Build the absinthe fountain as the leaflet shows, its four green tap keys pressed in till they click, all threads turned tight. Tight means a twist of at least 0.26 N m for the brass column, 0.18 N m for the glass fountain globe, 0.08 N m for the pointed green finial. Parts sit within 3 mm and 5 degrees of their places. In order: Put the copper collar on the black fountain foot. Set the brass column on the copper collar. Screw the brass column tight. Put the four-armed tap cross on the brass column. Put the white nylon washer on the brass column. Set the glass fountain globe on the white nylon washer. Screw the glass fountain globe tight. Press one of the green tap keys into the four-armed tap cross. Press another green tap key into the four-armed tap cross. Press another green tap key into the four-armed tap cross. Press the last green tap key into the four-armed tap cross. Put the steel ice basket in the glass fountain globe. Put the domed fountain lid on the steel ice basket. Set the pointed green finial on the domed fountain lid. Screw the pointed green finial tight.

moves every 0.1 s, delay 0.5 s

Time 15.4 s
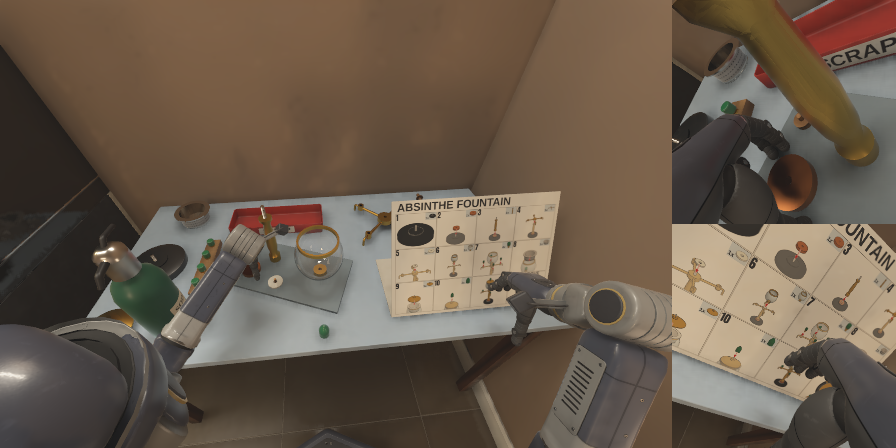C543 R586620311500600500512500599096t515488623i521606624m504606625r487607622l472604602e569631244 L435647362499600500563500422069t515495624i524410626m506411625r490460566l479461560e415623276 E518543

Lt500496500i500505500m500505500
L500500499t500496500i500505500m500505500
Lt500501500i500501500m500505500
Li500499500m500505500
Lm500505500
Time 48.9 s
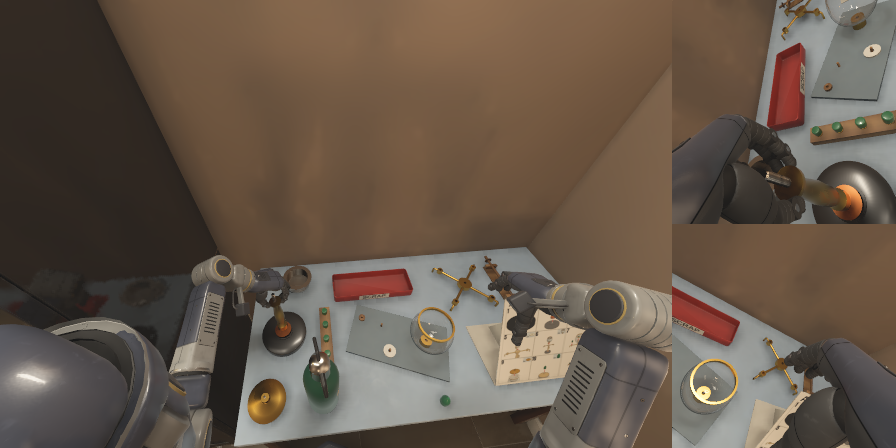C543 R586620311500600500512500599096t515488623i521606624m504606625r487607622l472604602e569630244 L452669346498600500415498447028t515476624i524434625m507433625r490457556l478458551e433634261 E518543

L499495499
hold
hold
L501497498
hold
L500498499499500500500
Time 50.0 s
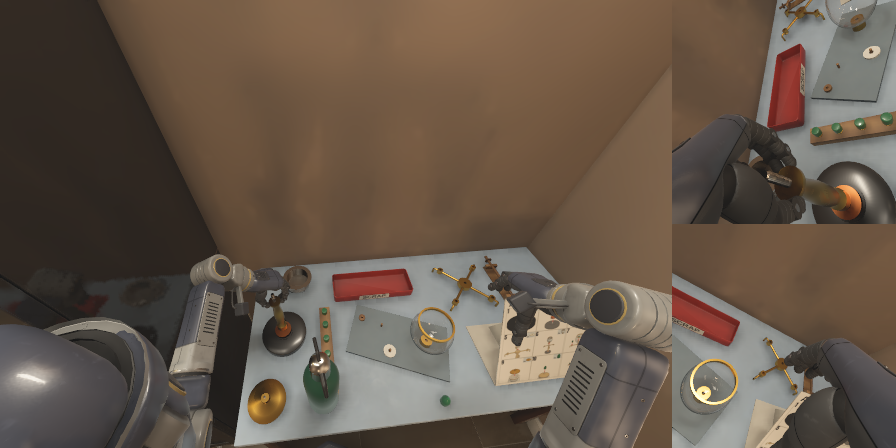C543 R586620311500600500512500599096t515488623i521606624m504606625r487607622l472604602e569630243 L452668346498600500415498447028t515476624i524434625m507433625r490457556l478458551e433634260 E518543

L500501499
L500502499
hold
L500499500
hold
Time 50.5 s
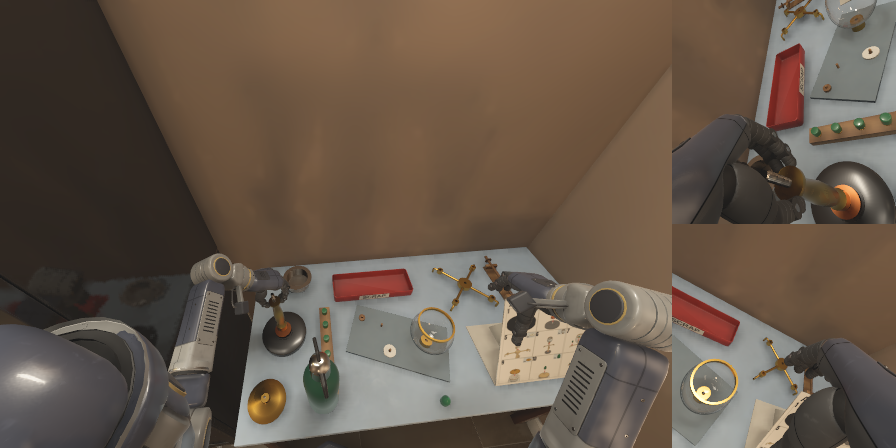C543 R586620311500600500512500599096t515488623i521606624m504606625r487607622l472604602e569630243 L452668346498600499415498447028t515476624i524434625m507433625r490457556l478458551e433633261 E518543

L499499499
L499499498
L499498498
L500498497
hold
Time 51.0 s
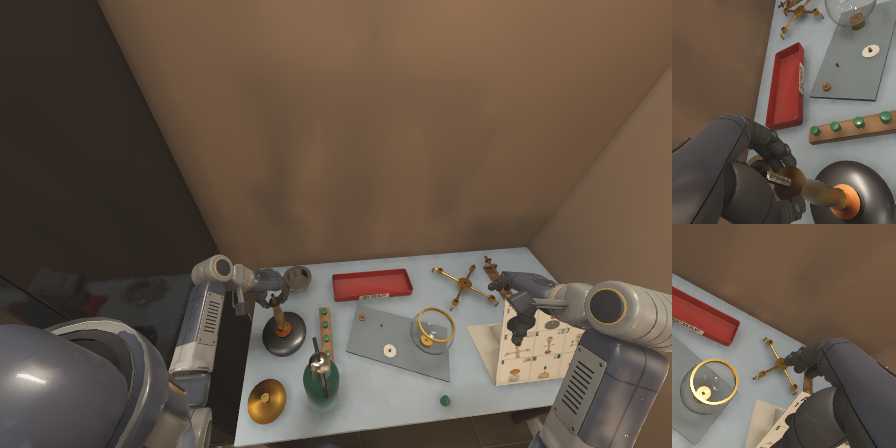C543 R586620311500600500512500599096t515488623i521606624m504606625r487607622l472604602e569630243 L452669346498600499415498447028t515476624i524434625m507433625r490457556l478458551e433633261 E518543

L501498497i497520493m499515495
hold
L502499498
L502499499m499516494
hold
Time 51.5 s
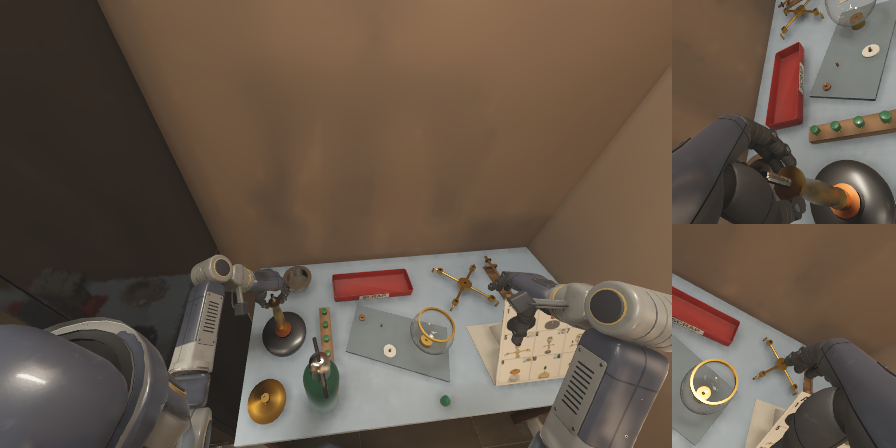C543 R586620311500600500512500599096t515488623i521606624m504606625r487607622l472604602e569630243 L452669346498600499415498447028t515476624i524434625m507433625r490457556l478458551e433634261 E518543

L501498500
hold
L500498500
L499498500
L499499500
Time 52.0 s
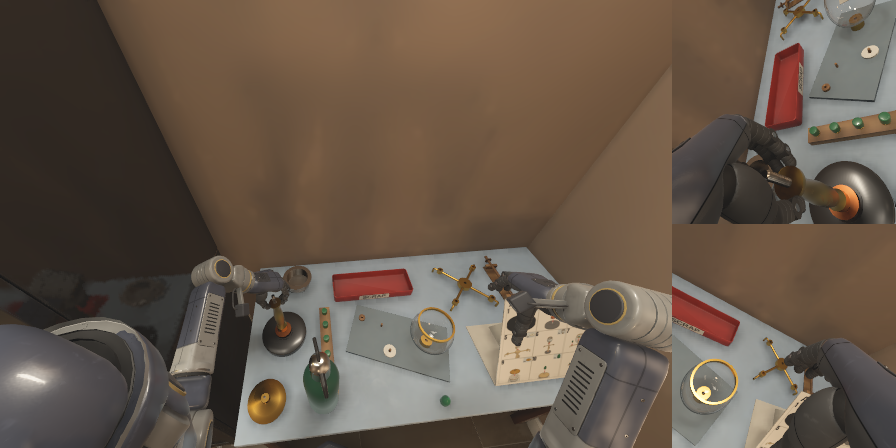C543 R586620311500600500512500599096t515488623i521606624m504606625r487607622l472604602e569630243 L452669345498600499415498447028t515476624i524434626m507433625r490457556l478458551e434634260 E518543

L499500499
L499501497
hold
hold
hold
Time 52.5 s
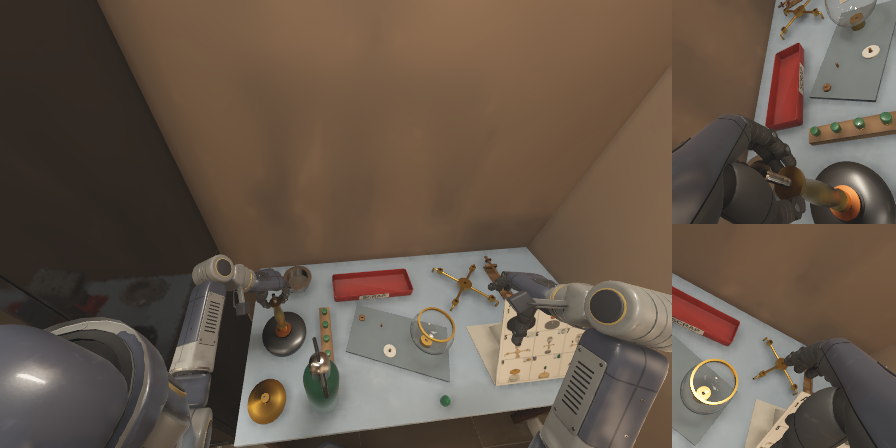C543 R586620311500600500512500599096t515488623i521606624m504606625r487607622l472604602e569630243 L453669346498600499415498447028t515476624i524434626m506433625r490457556l478458551e433633261 E518543

L500501499
L500504499500504500500
L501503498500522500500e475490518
L501500498499541500500
L500500498499550500500
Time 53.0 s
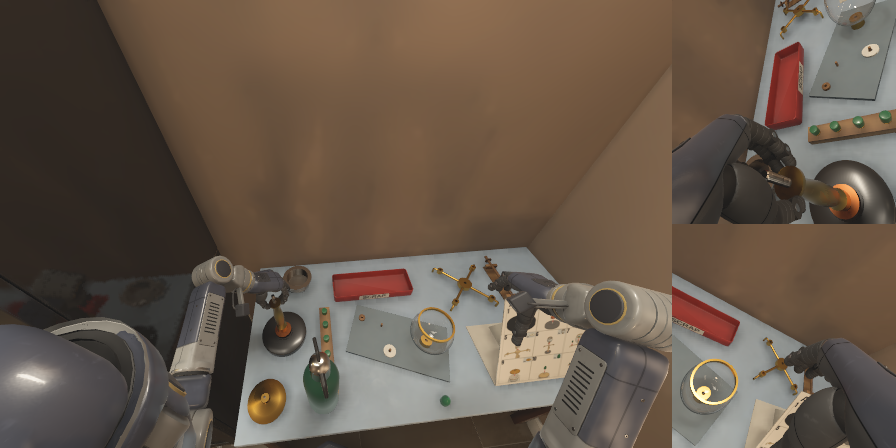C543 R586620311500600500512500599096t515488623i521606624m504606625r487607622l472604602e569630243 L452670346498600499415498447028t515476624i524434626m506433625r490457556l478458551e434634260 E518543

L500500498500551500500
L500500498500550500500
L500500497500550500500
L500500498500551500500
L499500498500551500500
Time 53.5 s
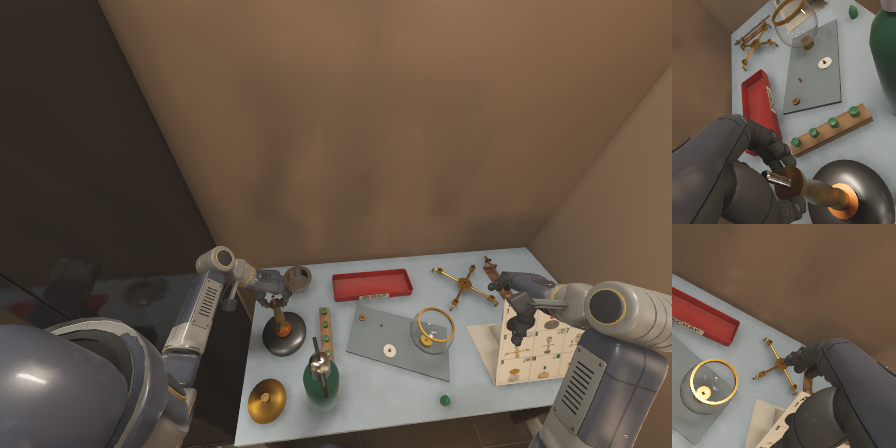C543 R586620311500600500512500599096t515488623i521606624m504606625r487607622l472604602e569631243 L452671346497600499401497487028t516477624i523434625m506433625r490457556l478458551e424630268 E518543

L499500498500550500500e508477534
L500500498500550500500e507476532
L500500499500551500500e503469531
L499500499500547500500e501465529
L499500499500529500500
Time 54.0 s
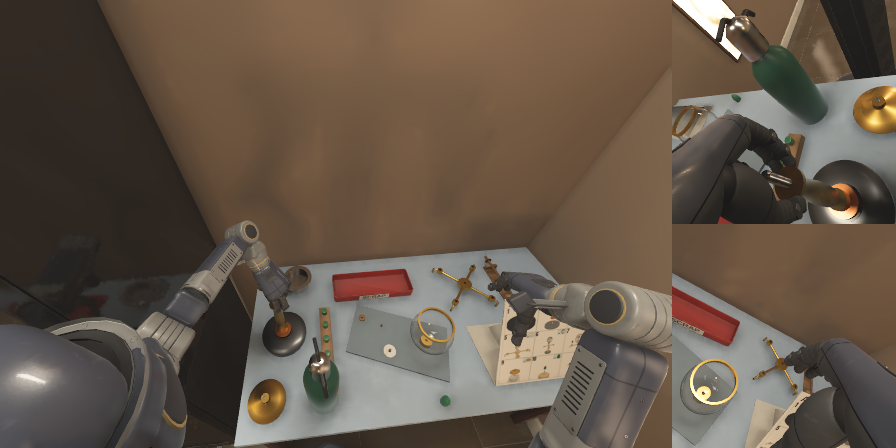C543 R586620311500600500512500599096t515488623i521606624m504606625r487607622l472604602e569631243 L452671345498600501434498575028t517477624i523434625m506434625r490457556l478458551e417616293 E518543

Lt501465487
L500500498500501500500
hold
L500501498t500473491i498515495m500512495
Lt500490498i499505499m500504499
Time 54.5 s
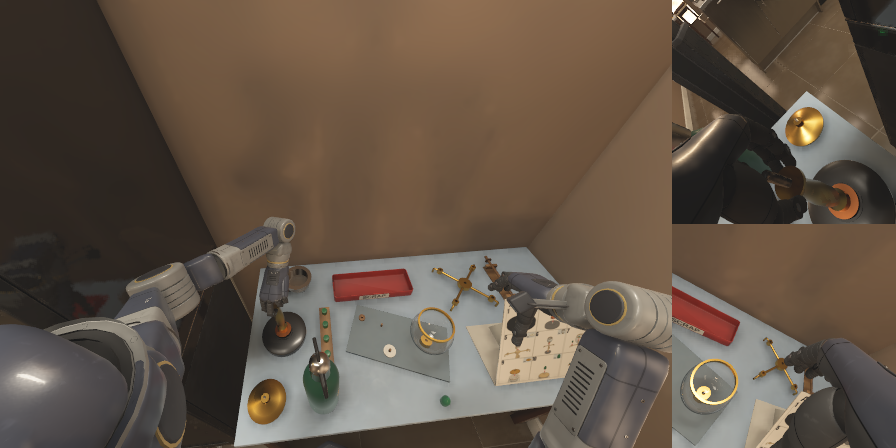C543 R586620311500600500512500599096t515488623i521606624m504606625r487607622l472604602e569631243 L451671345500600502519498598028t517477624i523434625m506434625r490457556l478458551e419600310 E518543

Lt500501500i500499500m500499500
Lt500502500i500498500m500498500
L500500499t500502500i500497500m500497500e501496503
L500498500499500500500t500503500i500496500m500496500e502493506
L501496501498496500500t499506500i500492500m500492500r500502504l501502503e503492507
L501496500499478500500t499504500r500501504l500501503e497497500
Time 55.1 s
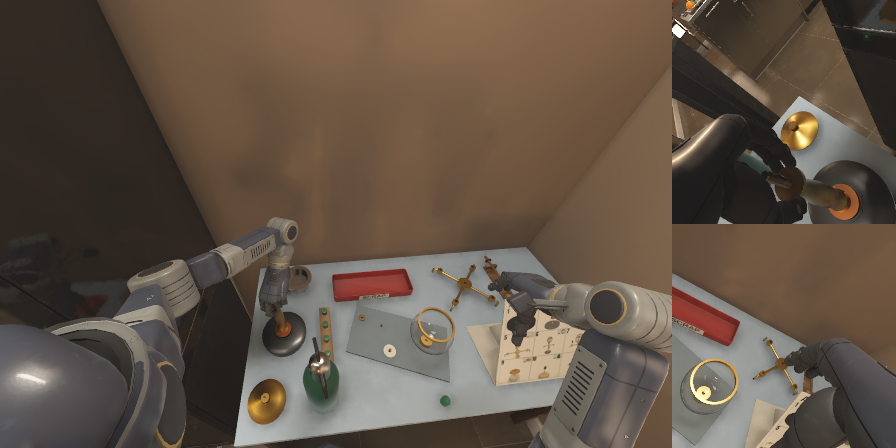C543 R586620311500600500512500599096t515488623i521606624m504606625r487607622l472604602e569630243 L451671345500600502522498598029t516478624i523434626m506433625r490457556l478458551e419599311 E518543

L500498499500458500500t499501500r500502507l500501504e488506489
L499500498500450499500r500500504
L499500498500448499500r500500503l501502504
L500499499500448500500t500499500r500500502e477517467
L501499499500449500500r500500502l501501503
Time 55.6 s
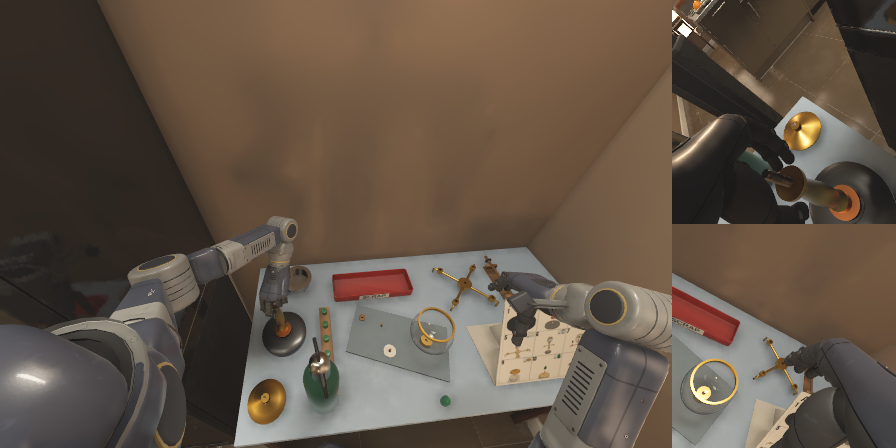C543 R586620311500600500512500599096t515488623i521606624m504606625r487607622l472604602e569630243 L452670345500600500515500599043t516484625i523426626m506426625r490458558l478459553e420597312 E518543

L501499498500449500500r500500502
L500499498500448500500
L499499499501447500500r500501501
L496499497500448500500
L497500497500449500500
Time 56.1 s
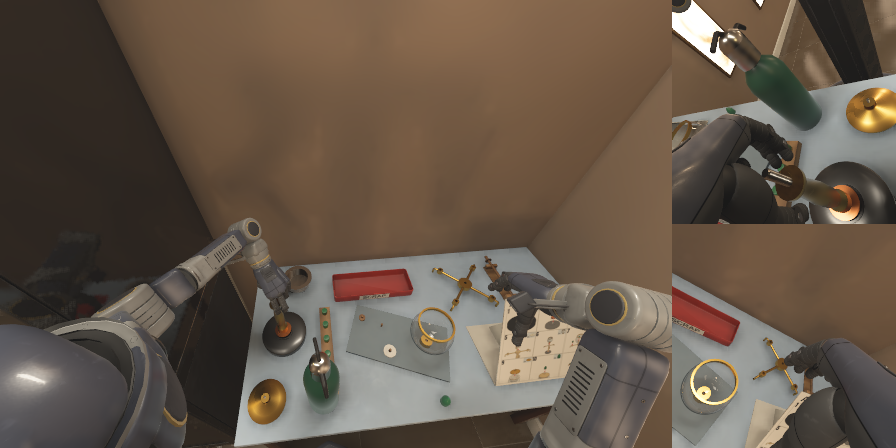C543 R586620311500600500512500599096t515488623i521606624m504606625r487607622l472604602e570630243 L452670345500600500427500569045t516483625i523424626m506424625r490459564l478461558e410604300 E518543

L500500499500451500500
L503499501500460500500
L504499500500470500500e526514475
L501500499500474500500e522510480
L498499499500474501500e492495487
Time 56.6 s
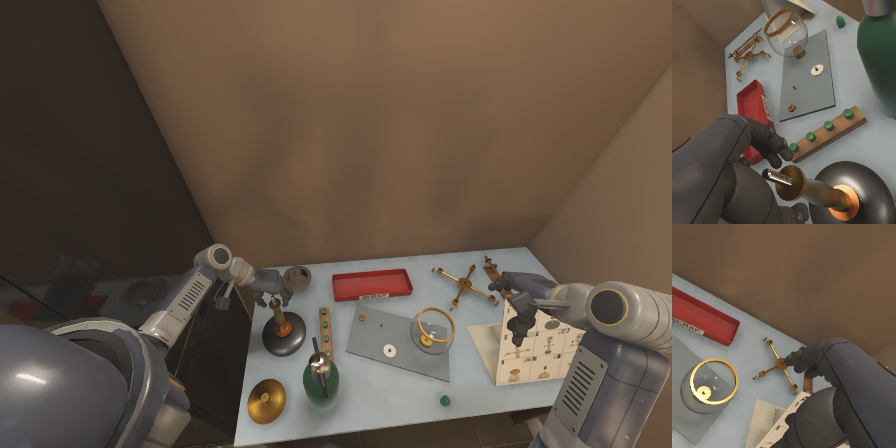C543 R586620311500600500512500599096t515488623i521606624m504606625r487607622l472604602e570630243 L452670345500600500403500476045t516483625i523424626m506424625r490460566l479461559e407619271 E518543

L498499498500473501500e463480496
L499500497500471500500e466480500
L500500498500469499500e486491502
L501500499500464499500e507504502
L502500499500457500500e519512507
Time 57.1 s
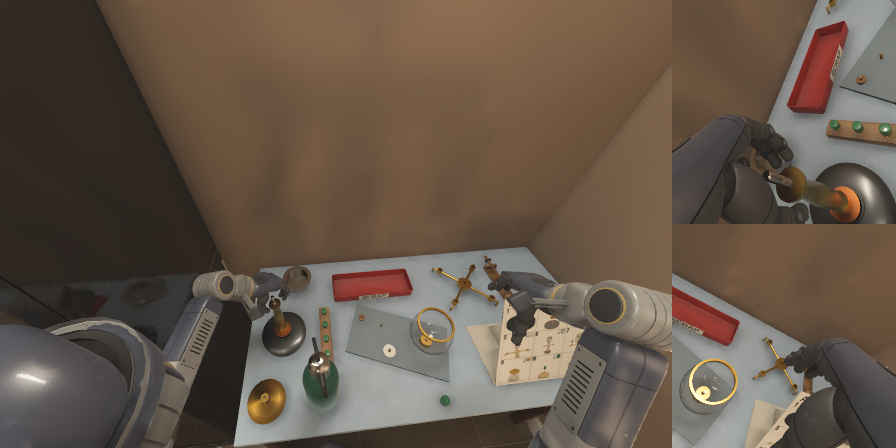C543 R586620311500600500512500599096t515488623i521606624m504606625r487607622l472604602e569630243 L452670346500600500440500420045t516483625i523424626m506424625r490460566l479461559e420629252 E518543

L501499500500462500500e517511511
L500499499500480500500
hold
hold
hold
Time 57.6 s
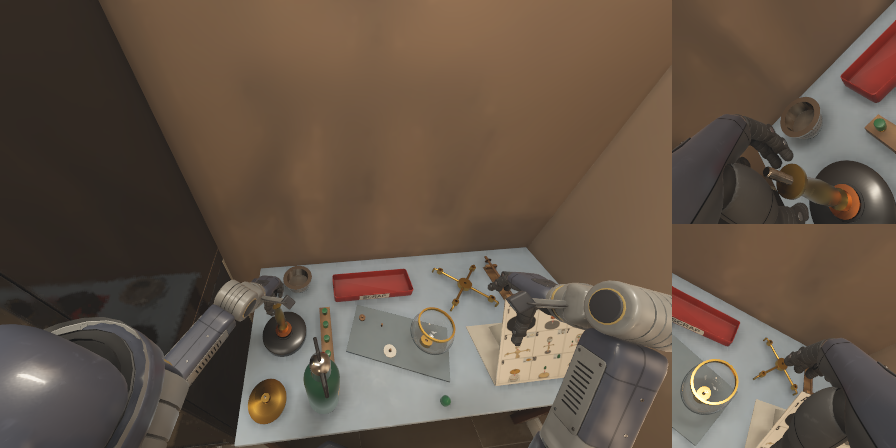C543 R586620311500600500512500599096t515488623i521606624m504606625r487607622l472604602e570631243 L452671345500600500497500400045t516483625i523424626m506424625r490460566l479461559e411624251 E518543

hold
hold
L501500500
hold
hold
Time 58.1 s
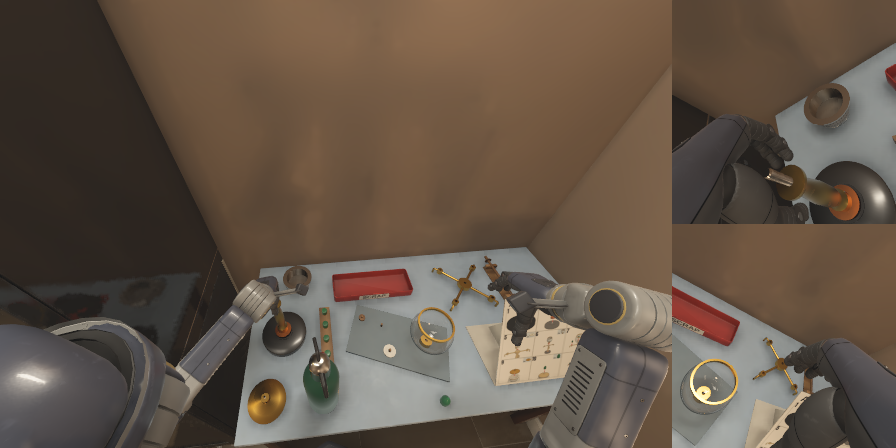C543 R586620311500600500512500599096t515488623i521606624m504606625r487607622l472604602e570630243 L452670346500600500524500403045t516483625i523424626m506424625r490460566l479461559e415627253 E518543

hold
Lt499495500i500506500m500505500e497498502
Le493496504
Lt500495500i500506500m500505500
Lt500495500i500506500m500505500
Li500506500m500505500
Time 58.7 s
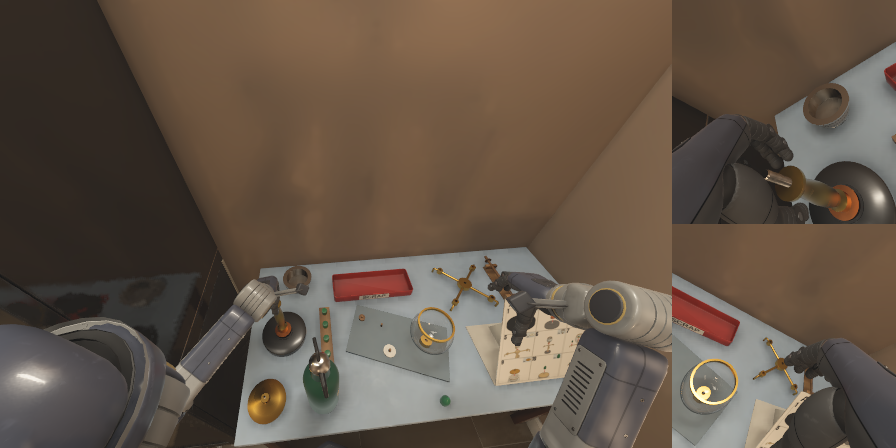C543 R586620311500600500512500599096t515488623i521606624m504606625r487607622l472604602e569630243 L452670346500600500524500403045t516483625i523424626m506424625r490460566l479461559e416627254 E518543

Lt500500499i500501500m500505500
Lt501488497i499506498m500505498r500500499
Lt502474493i498513496m500510496r500500497l500499498
Lt503471491i498515496m500512495l501500497
Lt502475493i499513497m500511496r500500497l501499497
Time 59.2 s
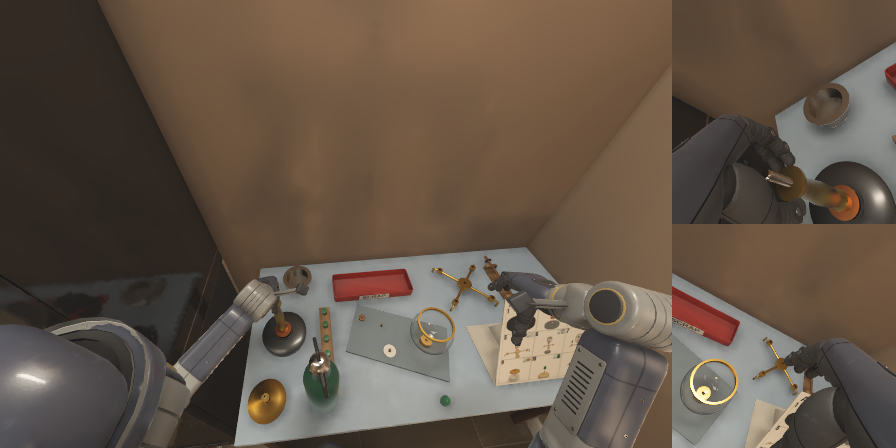C543 R586620311500600500512500599096t515488623i521606624m504606625r487607622l472604602e569631243 L452671346500600500524500403033t515478625i524431626m506430625r490460566l479461559e414626255 E518543

Li499513496r500500497l501499498
Ll500500498
Lt502475492r500500497l500500498
hold
L500499499500510500500t502474491i497513496m499512495r500499497l500499498
L500500499500531500500t502473491i497514496l500499498
